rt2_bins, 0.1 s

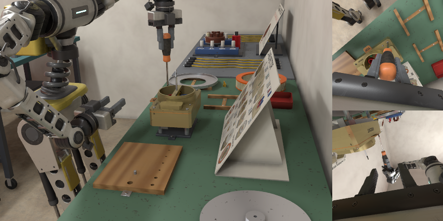R 267 -158 151, 25 96 15, -97 25 -1, 48. L 370 112 272, 0 -1 -100, 74 68 0, 29. Base. Camera 693 -1163 529, -24 90 -36, 97 24 -4

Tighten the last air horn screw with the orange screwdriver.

0 128 128 128 128 128 128 143 128 129 128 128 128 97 223 128 128 128
